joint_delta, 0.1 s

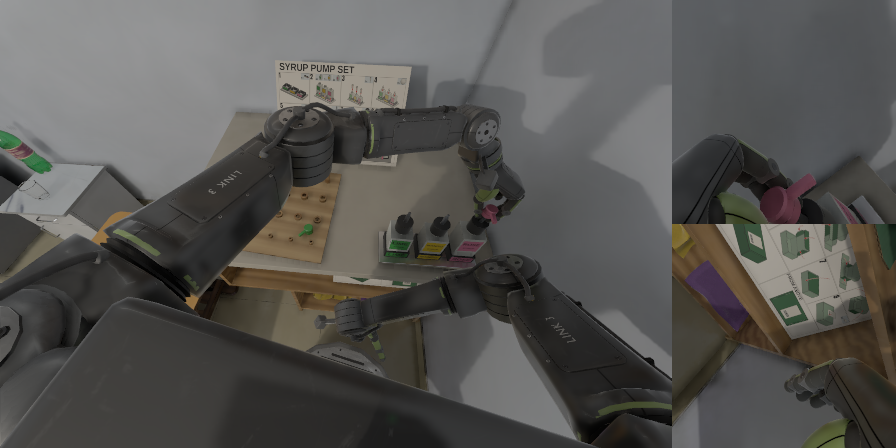R joints 56 2 -126 92 -136 94 -83, 242 -78 687, -35 -56 -75, 91 -4 -40, 96, tips 15 -12 123, 21 106 124, 4 106 125, -13 107 122, -28 104 102. L joints 84 -10 -93 51 108 -52 -30, 494 -212 974, -6 -3 -100, -10 99 -3, 2, tips 14 -37 123, 23 -57 125, 6 -51 122, -10 -43 56, -22 -42 51. Torso joints 468. Base. Head 16 56. Camera 92 19 1424, 53 15 -83, 28 -96 0

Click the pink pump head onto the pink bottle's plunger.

Rt500500500i500500500r500500500 L497491508475511483486499t503487495i498513495m500502499r500500500l500500500 B500500500 E501500
